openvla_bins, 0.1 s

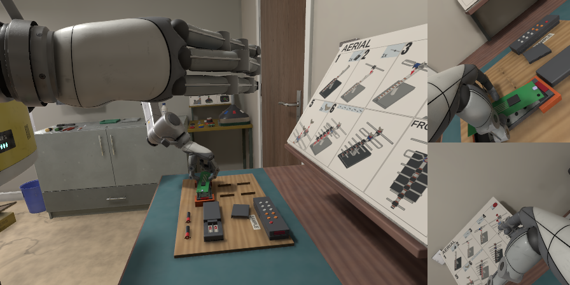R -15 -92 293, 49 -12 86, 87 6 -49, 104, tips 9 -10 133, 25 112 135, 7 113 135, -11 113 131. L -34 135 888, 8 97 21, -100 7 7, 16, tips 16 -29 122, 18 -74 124, 7 -48 70, -11 -46 62. Base. Camera 410, -6 -97 -25

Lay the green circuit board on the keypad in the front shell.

128 128 128 128 128 128 255 128 128 128 128 128 128 128 128 128 128 128 128 127 130 128 129 121 128 3 128 128 128 128 128 128 128 128 128 128 128 128 128 128 128
